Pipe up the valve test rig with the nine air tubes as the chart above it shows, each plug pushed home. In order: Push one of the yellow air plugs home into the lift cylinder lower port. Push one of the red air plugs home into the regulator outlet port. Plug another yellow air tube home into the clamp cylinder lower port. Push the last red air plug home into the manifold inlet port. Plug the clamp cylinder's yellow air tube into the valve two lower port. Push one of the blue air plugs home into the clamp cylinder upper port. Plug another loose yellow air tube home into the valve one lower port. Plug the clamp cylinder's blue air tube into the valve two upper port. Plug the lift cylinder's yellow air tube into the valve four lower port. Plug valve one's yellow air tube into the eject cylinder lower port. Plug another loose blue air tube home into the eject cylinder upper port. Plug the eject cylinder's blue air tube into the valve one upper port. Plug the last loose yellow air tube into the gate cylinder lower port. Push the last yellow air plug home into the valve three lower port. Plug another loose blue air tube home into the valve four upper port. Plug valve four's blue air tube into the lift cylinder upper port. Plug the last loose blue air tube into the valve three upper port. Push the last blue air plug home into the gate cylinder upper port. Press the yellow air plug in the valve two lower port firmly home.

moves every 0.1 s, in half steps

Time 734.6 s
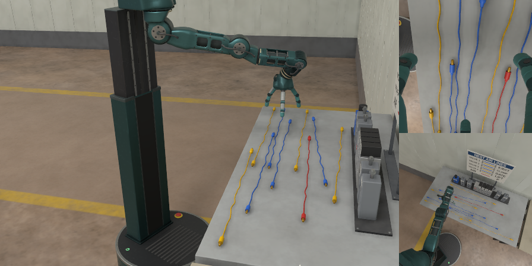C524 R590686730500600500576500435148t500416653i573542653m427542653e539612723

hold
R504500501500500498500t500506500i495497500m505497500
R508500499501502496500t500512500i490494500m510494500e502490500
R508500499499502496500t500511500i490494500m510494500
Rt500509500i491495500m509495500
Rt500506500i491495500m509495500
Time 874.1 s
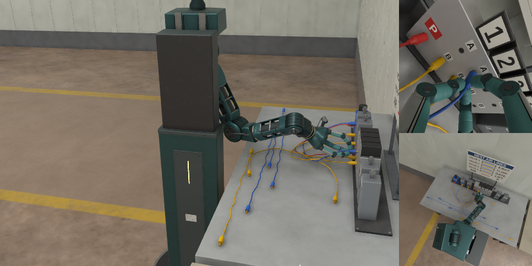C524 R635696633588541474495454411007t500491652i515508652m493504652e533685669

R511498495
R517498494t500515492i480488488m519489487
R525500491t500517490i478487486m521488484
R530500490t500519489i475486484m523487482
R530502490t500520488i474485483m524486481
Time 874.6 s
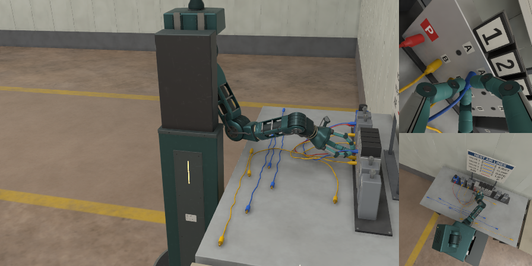C524 R637696632588541475495455411006t500491652i514508652m493504651e535684668

hold
R519502494
R508500497
R498500502
R496500501
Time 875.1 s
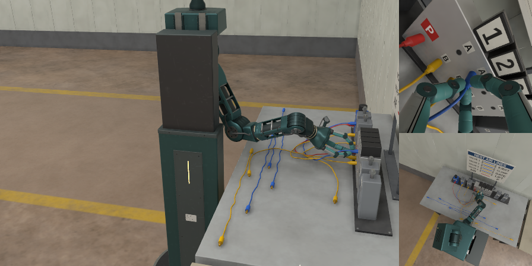C524 R637696632588541474495454411006t500491651i515508652m493504651e534684668

hold
hold
Rt500519488
R500500500t500511492i481489488m516491488
Rt500497498i494497496m500500497
R496498501t500487501i504503500m488507501
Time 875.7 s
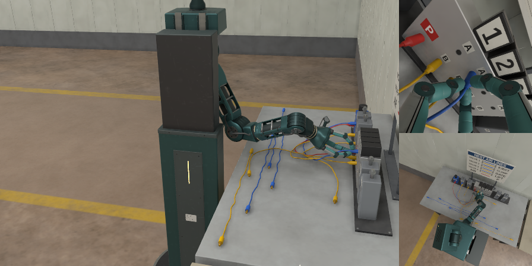C524 R637696632588541474495454411009t500489650i515509652m492505651e534684668

R487494504t500486502i506504501m486508502
R477488507t500488502i507504501m487508502
R466476510t500496501i504502501m494503501
R458470515500504500500i501501500m499501500
R457464519500516502500
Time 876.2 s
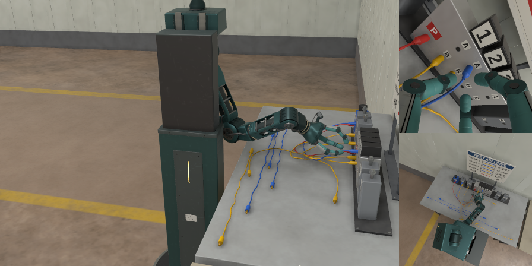C524 R629691635587541472493455411032t500476653i521512652m479512653e530686670

R463462523501530504500
R469464538501538506500
R473472551503538506500
R477486566503538504500
R483498572503540504500
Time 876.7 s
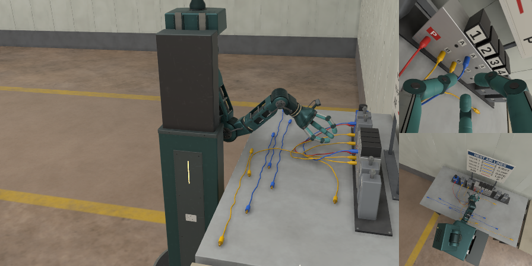C524 R621684645573546449470455416031t500477653i521512652m479512653e526690681

R487512569503540504500
R490520561503538504500
R494524548504534502500
R498522534504528502500
R498514518502516500500
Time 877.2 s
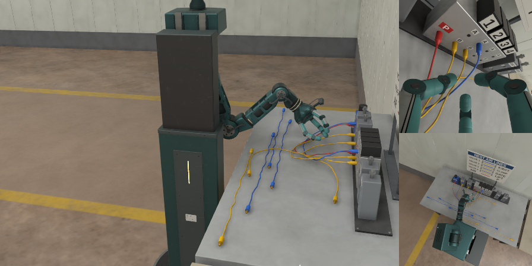C524 R618689659551550430445456429031t500477653i521512652m479512653e525691690

R499504506
hold
hold
B497500500
B489500500
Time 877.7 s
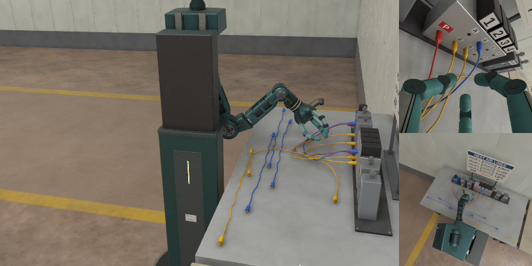C524 R618689659551550429444457429031t500477653i521512652m479512653e525691690

B478500500
B465500500
R497500494502500500500 B454500500
B445500500
B439500500
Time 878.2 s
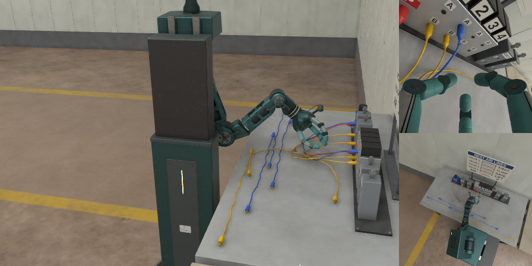C524 R612690638550550430444457429031t500477653i521512652m479512653e520691672

B434500499
B432500499
B432500500
B435500500
B440500500
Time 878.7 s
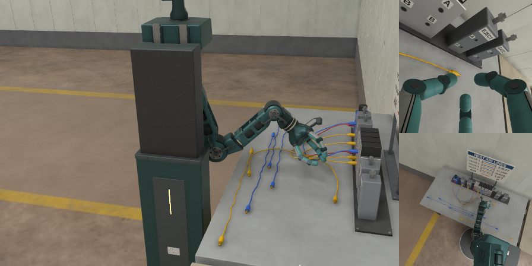C524 R602689604550550430444457429031t500477653i521512652m479512653e510691639

B447500500
R501500504 B457500500
B468500500
B479500500
B490500500
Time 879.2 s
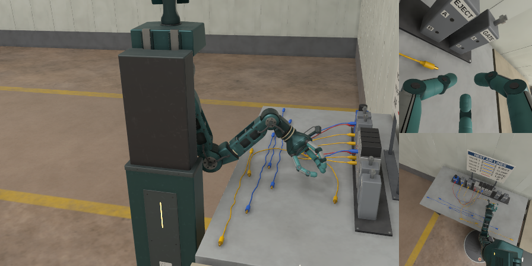C524 R597689587550550430444457429031t500477653i521512652m479512653e504691619

hold
R501500504
hold
hold
hold
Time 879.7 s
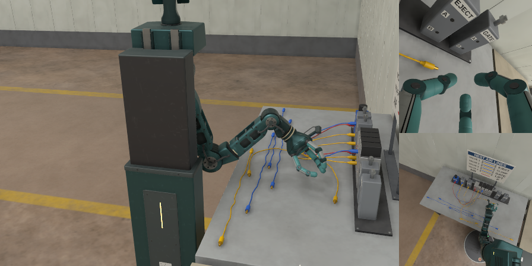C524 R597689587550550430444457429031t500477653i521512652m479512653e504691618

R507492507500506500500
R518486516502512500500
R533488528502518502500
R542496536504522502500
R547518540504526502500
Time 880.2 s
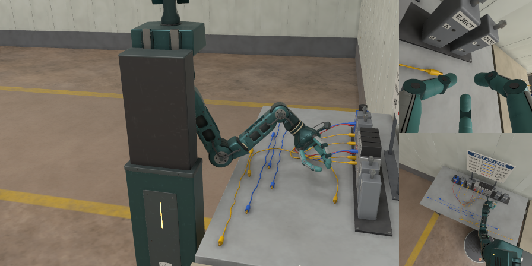C524 R604688593539552424435457437031t500477653i521512652m479512653e513688621

R547542540504528501500
R540558531504528501500
R530560518504524501500
R519554507504522501500
R512544500504520501500
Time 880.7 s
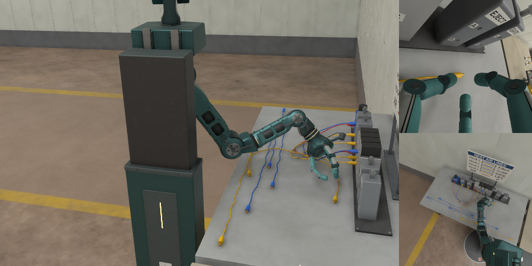C524 R612702598520555419422458453031t500477653i521512652m479512653e523682627

R506532497504514501500
R503520494502508500500
R501510496
hold
R500500500
hold
R500500498
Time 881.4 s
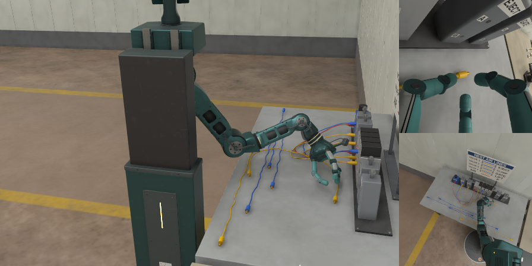C524 R612706597515556418420458457031t500477653i521512652m479512653e526681627

R500502488
R502506472500502500500
R502512456
R503520448
R501530458
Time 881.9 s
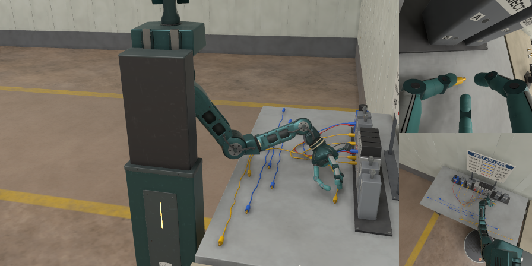C524 R613708589514556418420458458031t500477653i521512652m479512653e526681624

R502534472
R500532488
R501524496t500504500i498499500m503498500
R500516500t500509500i493496500m507496500
R500510500t500506500i490494500m509495500
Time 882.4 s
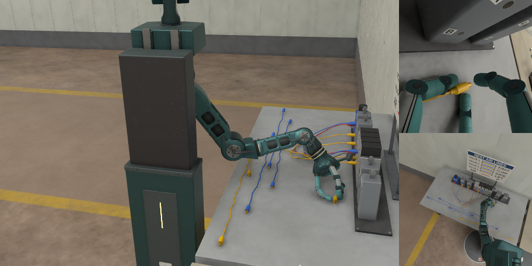C524 R613715585514556418420458458028t500479653i520511652m481511653e525682622

R500508500t500506500i496497500m505497500
R500508500t500500499i495497500m499500500
Rt500506497i495497497m507496496
R500510500502500500500t500512494i488493492m514492491
Rt500516492i484491488m520488488
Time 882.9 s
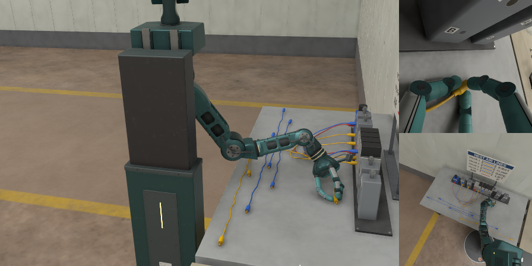C524 R613716585515555418420458457011t500485652i508505650m486508652e525682622

Ri488493492m519489489
Ri493496496
hold
R498506500
R494500501502496500500
R487492504500490500500
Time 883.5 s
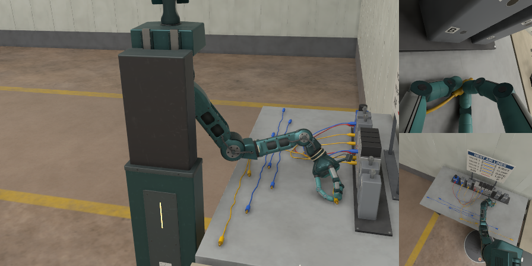C524 R613716585515556418420459457007t500485652i504502647m487508652e524682622

R481482506500480500500
R477470507498472500500t500512494i497498498m516490491
R473462509498466500500t500510496i499500500m513492493
R474458515498464500500t500511495i499499499m514491492
R477456519498462500500t500512494i497498498m516490490
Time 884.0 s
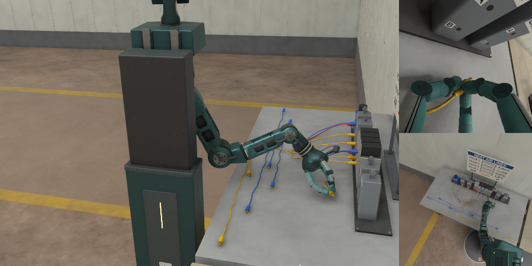C524 R607708588536555425433459438006t500485652i503502647m486508652e512688620

R481454524498464500500t500514493i495497497m518489489
R486454532498464500500t500515493i494496496m518488488
R493456539498464498500m518488488
R504464549498464498500m518488488
R513474554498464500500m518488488
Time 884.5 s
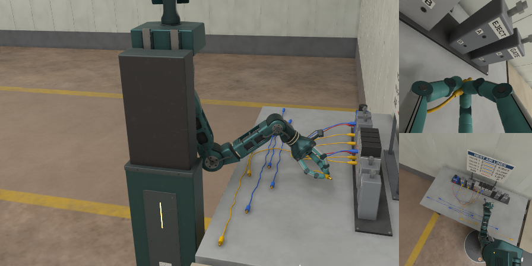C524 R605697598560553440457458420006t500486652i503502647m486508652e505691620

R523488555500462500500t500512494i497498498m516489490
R530502552500462500500t500510495i499499499m514490491
R535516543500464498500m513490492
R538524535500464498500i499500500m513490492
R537528523500462498500i498499499m514490491
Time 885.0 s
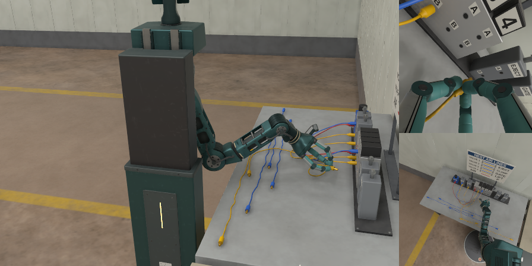C524 R613698611576552462485458411006t500486652i503502647m486508652e508690619

R539528513498462498500i499500500m513490492
R538528503500462498500m513490492
R537524497500464500500m513490492
R529516494500472500500m513490492
R521512495500482498500i499499499m513490492
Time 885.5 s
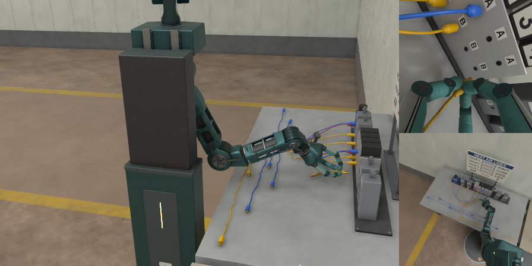C524 R623705613585551488513457411006t500486652i503502647m486508652e514687614

R510506497500490500500m512490492
R502500500500496500500m512490492
Rm512490492
R498502500m512489492
Rm512489492
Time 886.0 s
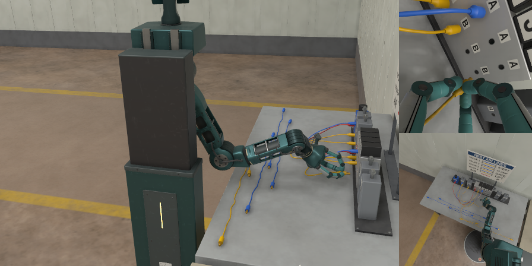C524 R624705613586551492517457411006t500486652i503502647m486508652e515686613

R506500497t499510495m512489492
R513498496502498502500t499510495m512489492
R517496496501498504500t499510495m512489492
R519496496501498504500t499510495m512489492
R516498498t499510495m512489492
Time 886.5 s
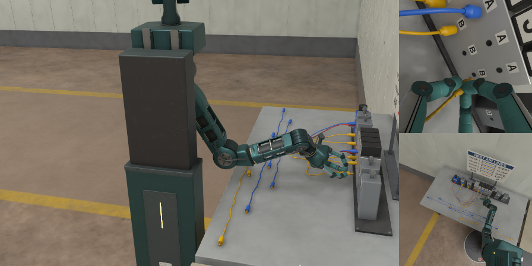C524 R628705612585553493519458411006t500486652i503502647m486508652e519684612

R515500496t499510495m512489492
R510500497t499510495m512489492
R510500497t499510495m512489492
R510500497t499510495m512489492
R510500497t499510495m512489492
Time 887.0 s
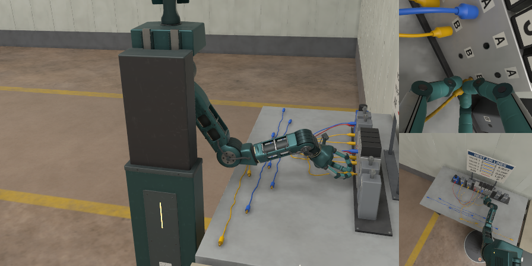C524 R631705611585553493519459411006t500486652i503502647m486508652e522683612

R508498497t499510495i499500500m512489492
R508498497t499511495i499499499m513488491
R508500497t499512494i497498498m515487490
R510500497500500500500t499514493i495497497m516486488
Rt499514493i494497497m517485488
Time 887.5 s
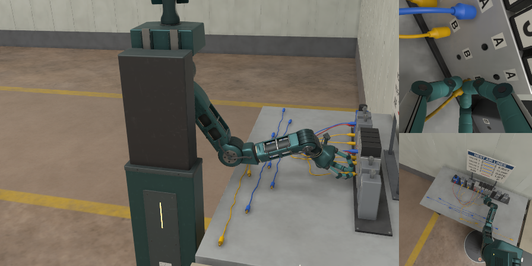C524 R632705611584553493519459411006t500486652i503502646m486508652e524682611

Rt499514493m517485488
Rt499514493m517485488
Rt499514493m517485488
Rt499512494i495497497m515488490
R502500498t500505498i498499499m506494497
Rt500499500i501500500m499500500
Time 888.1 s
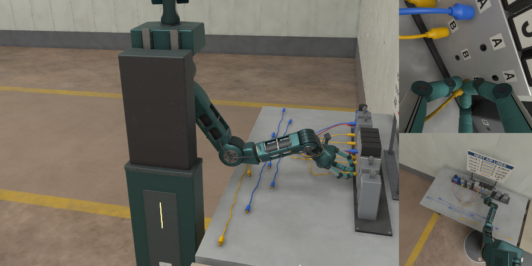C524 R632705610584553493519459411006t500485652i503502647m486508652e524681611

R500502500t500499500i501501500
Rt500498499i502501500m499501499
R500500500t500498500i503502501m499501500
Rt500496500i505503501m497502500
Rt500494500i511506503m494503500
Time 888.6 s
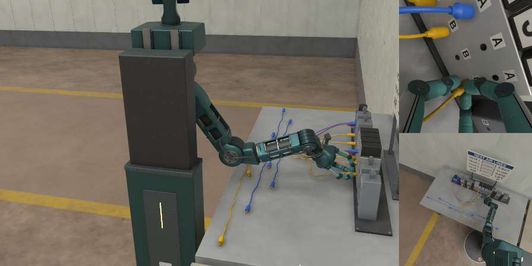C524 R633705610584553493519459411013t500482652i506503647m484509653e524682611

R500500500t500495500i512507504m496503500
Ri510506504
Ri507504503
hold
hold
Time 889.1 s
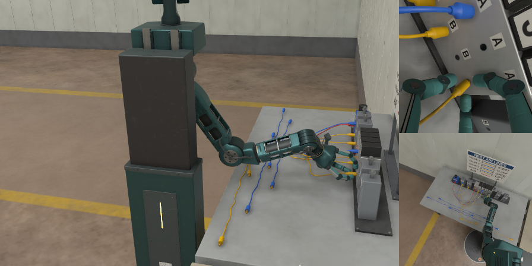C524 R633705610584553493519459411029t500477652i518511652m480512652e524681611

R494504503499508494500
R487508504497518490500t500503500i498499500m502499500
R485512506496522485500t500505500i496498500m504497500
R487510504496522485500
R487514504496518487500t500505500i496498500m505497500
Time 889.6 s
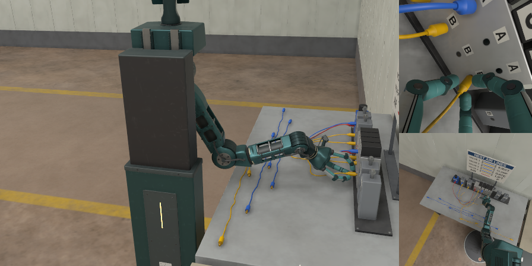C524 R630707611587545480503456410023t500481652i517510652m483510653e516686615

R490512503497514490500t500505500i496498500m505497500
R494510501499508494500t500505500i496498500m505497500
Rt500505500i500500501m505497500
Rt500501500i498499499m501499499
Rt500504498i492495496m506496496
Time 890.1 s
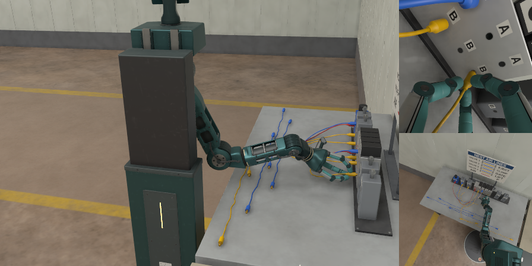C524 R629708611588541474495455411011t500488652i514508653m490506651e513688617

R500500500t500504497i490494495m507496496
Rt500506497i489494495m508496496
Rt500506497i489494494m508496496
Rt500507497i488493494m508495496
Rt500508496i487492493m509495495
Ri486492492m510494494
Rt500509496i485491492m511493494
R504498499t500510495i484490491m512493493
R510496497t500511495i483490490m513492492
R517498494t500511494i482489489m514492491
R523500493t500512493m515491490
